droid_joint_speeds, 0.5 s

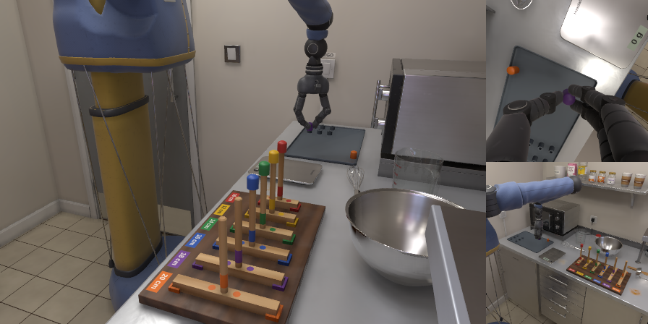R joints 96 25 -117 106 -65 -2 -25, 701 -68 130, 1 0 -100, -97 -24 -1, 8, tips 0 -17 175, 15 11 176, -15 16 178. Torso joints 914. Base. Camera 808 -1372 498, -25 89 -38, 96 27 0

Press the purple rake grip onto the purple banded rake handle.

[0.14, 0.40, -0.07, 0.18, -0.03, 0.02, -0.24, 1.00, 0.000, 0.000, 0.000, 0.000, 0.000, 0.000, 0.000, 0.000, 0.000, 0.001, 0.000, 0.000, 0.000]
